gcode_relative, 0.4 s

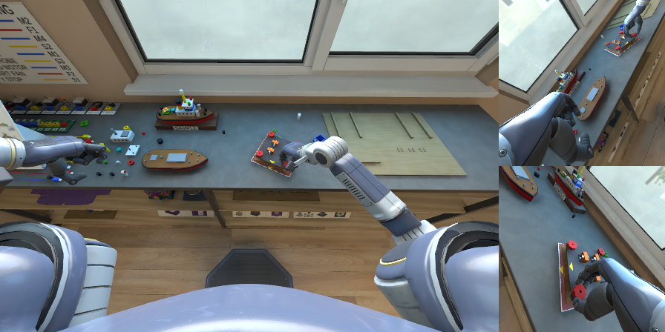R 482 -153 48, 0 0 -100, 88 47 0, 21, tips 14 29 124, 24 64 124, 6 65 124, -10 41 58, -21 40 53. L 344 420 232, 0 -1 -100, -88 48 0, 21, tips 17 -22 107, 17 -72 108, 6 -43 74, -10 -40 66, -21 -39 60. Base. Head 0 57. Camera 101 1 633, 54 0 -84, 0 -100 0

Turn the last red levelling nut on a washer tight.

T1 G91 G1 X-0.3 Y0.2 Z-0.1 A0.1 B0.0 C-12.6 S6.5
T1 M100 (thumb) 1.8 -0.2 -0.8
T1 M100 (ring) -0.8 0.9 -1.2
T1 M100 (little) -0.4 0.8 -1.2
T2 G91 G1 X0.1 Y0.4 Z-0.2 A0.0 B0.0 C0.0 S20.6
